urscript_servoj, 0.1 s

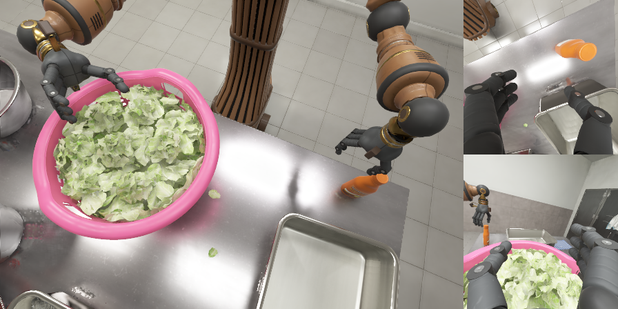R joints 46 6 53 93 -72 -9, 773 -79 478, 36 93 4, 88 -35 31, 100, tips 0 -60 145, 23 57 147, 0 58 147, -23 57 147. L joints 30 37 72 33 -106 -128, 565 536 272, -1 0 -100, 45 89 0, 79, tips 0 50 145, 23 -47 147, 0 -47 147, -23 -48 147. Torso joints 939. Camera 925 278 888, -34 -12 -93, -39 92 3
servoj([0.8022, 0.1026, 0.9263, 1.6308, -1.2649, -0.1612]) # right
rq_move(54) # right
set_thumb([0.000, -0.060, 0.145]) # right
set_index([0.023, 0.057, 0.147]) # right
set_middle([0.000, 0.058, 0.147]) # right
set_ring([-0.023, 0.057, 0.147]) # right
servoj([0.5233, 0.6506, 1.2595, 0.5727, -1.8435, -2.2323]) # left
rq_move(95) # left
set_thumb([0.000, 0.050, 0.145]) # left
set_index([0.023, -0.047, 0.147]) # left
set_middle([0.000, -0.047, 0.147]) # left
set_ring([-0.023, -0.048, 0.147]) # left
set_torso([0.939])

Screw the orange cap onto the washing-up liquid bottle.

halt
